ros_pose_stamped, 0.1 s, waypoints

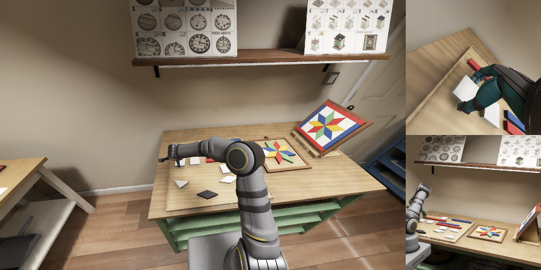R 542 217 29, -1 0 -100, 100 -10 -1, 58, tips 13 3 104, 20 74 105, 6 74 105. Base. Camera 24 149 645, 76 -10 -64, -12 -99 0
pose: {position: {x: 0.5420, y: 0.2171, z: 0.0294}, orientation: {x: -0.740, y: -0.672, z: 0.004, w: 0.000}}
gripper: {position: 0.0581}
thumb: {thumb_x: 0.0130, thumb_y: 0.0035, thumb_z: 0.1045}
index: {index_x: 0.0199, index_y: 0.0739, index_z: 0.1052}
middle: {middle_x: 0.0056, middle_y: 0.0744, middle_z: 0.1053}
base: {forward: 0.0000, left: 0.0000, turn_left: 0.000}

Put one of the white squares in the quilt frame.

pose: {position: {x: 0.5422, y: 0.2165, z: 0.0249}, orientation: {x: -0.744, y: -0.668, z: -0.001, w: -0.001}}
gripper: {position: 0.0417}
thumb: {thumb_x: 0.0131, thumb_y: 0.0156, thumb_z: 0.1044}
index: {index_x: 0.0199, index_y: 0.0669, index_z: 0.1051}
middle: {middle_x: 0.0056, middle_y: 0.0682, middle_z: 0.1044}
base: {forward: 0.0002, left: 0.0002, turn_left: 0.000}
